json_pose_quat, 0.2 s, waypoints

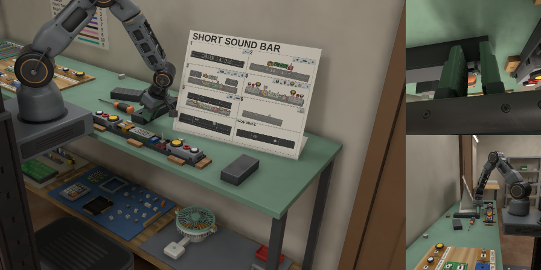R 379 -171 40, -3 40 -92, -100 -6 0, 18. Base. Camera -635 -1152 695, 72 52 -46, 60 -80 4
{"arm": {"position": [0.379, -0.171, 0.040], "rotation": [0.141, -0.714, 0.669, 0.150], "gripper": 0.018}, "base": [0.000, 0.000, 0.000]}

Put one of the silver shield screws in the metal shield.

{"arm": {"position": [0.379, -0.171, 0.041], "rotation": [0.136, -0.713, 0.672, 0.147]}}
